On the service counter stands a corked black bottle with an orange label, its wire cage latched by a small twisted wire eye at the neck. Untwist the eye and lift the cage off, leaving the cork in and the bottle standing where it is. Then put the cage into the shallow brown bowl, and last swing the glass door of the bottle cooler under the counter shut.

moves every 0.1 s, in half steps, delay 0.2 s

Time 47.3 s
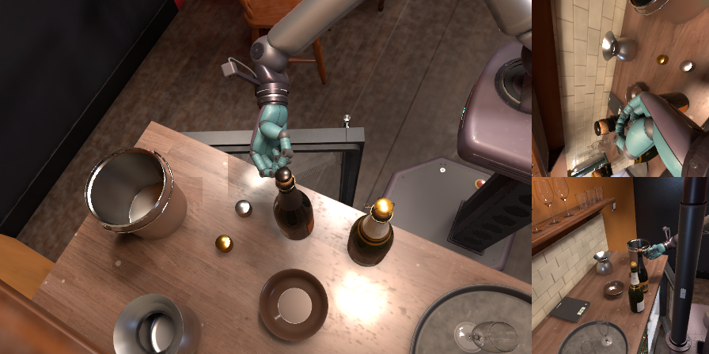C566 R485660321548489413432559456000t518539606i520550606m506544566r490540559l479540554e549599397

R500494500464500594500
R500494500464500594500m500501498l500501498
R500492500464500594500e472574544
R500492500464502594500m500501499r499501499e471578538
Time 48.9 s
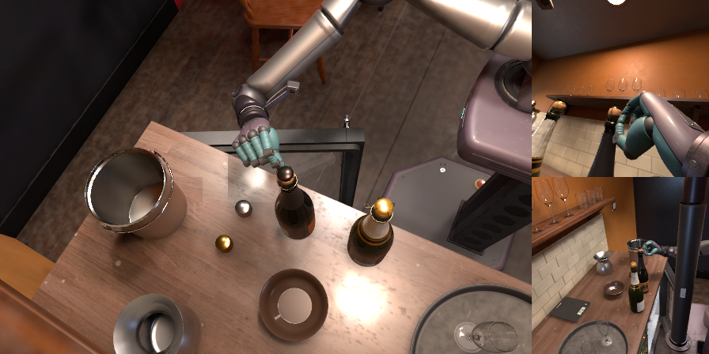C566 R483659321537517409493402479000t518538607i520549606m506545563r490542556l478542551e534642409

R506500499495500513500
hold
hold
hold
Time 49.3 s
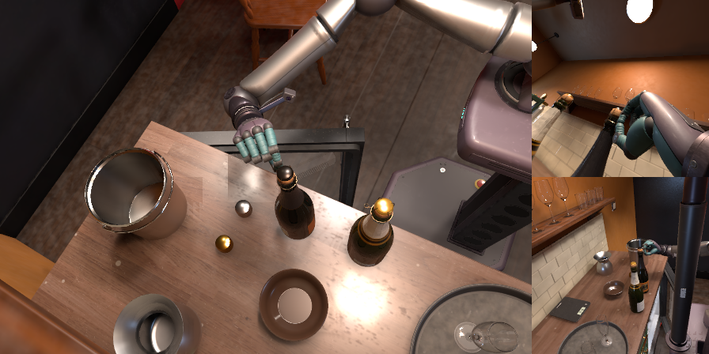C566 R483659321534517408506401484000t518539607i520549606m506545563r490543556l478542551e533643407

R504502498t501516489i502489492
Rt501506497i501496498
Rt500499500i500501500
Rt500496500i499503501
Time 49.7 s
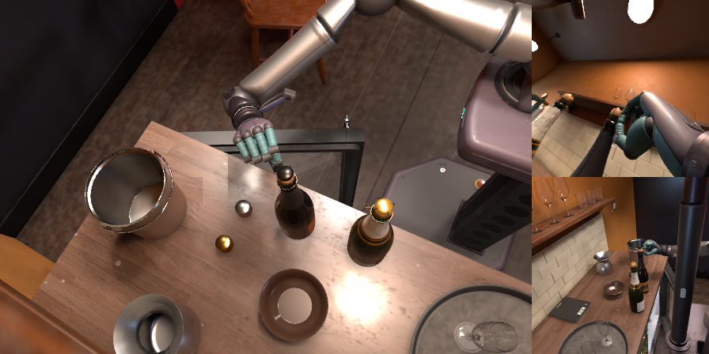C566 R483659321534517408506401484000t518539607i520549606m506545563r490543556l478542551e533643407

Rt500494500i499505501
Rt500489501i498513501m500499505r500500503l500498504
Rt500494500i498514501m500499506r500499504l500499503
Rt500499500i498512501m500500507r500498507l501498506
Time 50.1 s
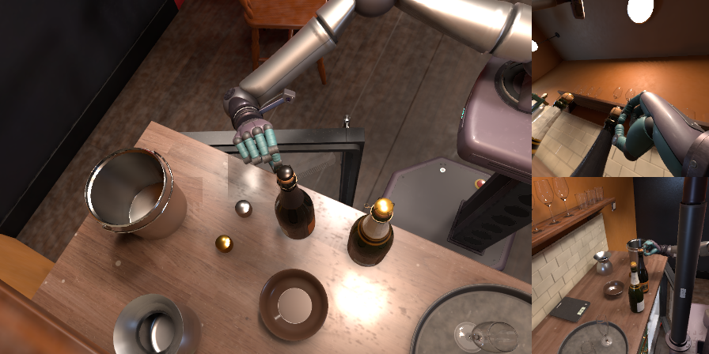C566 R483659320535517408506401484002t518533607i519555607m506545563r490543557l478541552e533644407

R503498503501500497500i499502500m500500506l501499504
R502498504508500479500m500500505r500500503l500500503
R499498507517500457500i500497500m500499504r500500502l500500502
R498500510530500422500m500500502r500500502l500500502e521454526
